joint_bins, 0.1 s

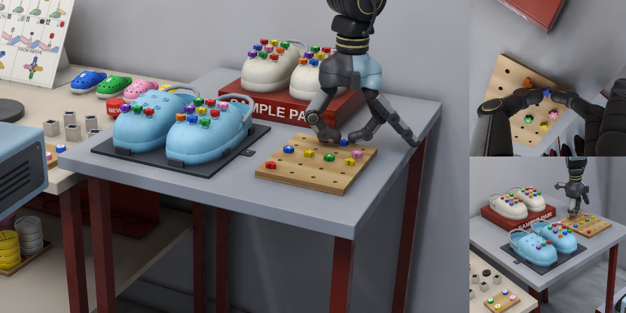R joints 15 56 -20 79 22 48 27, 765 -367 865, 0 0 -100, 36 -93 0, 12, tips 0 -20 159, 30 122 159, 0 15 161, -30 125 157. Torso joints 532. Camera -504 -618 1386, 86 32 -40, 36 -93 1

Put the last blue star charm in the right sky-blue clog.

128 128 128 128 128 128 128 0 128 128 128 128 125 130 128 127 128 128 126 130 128
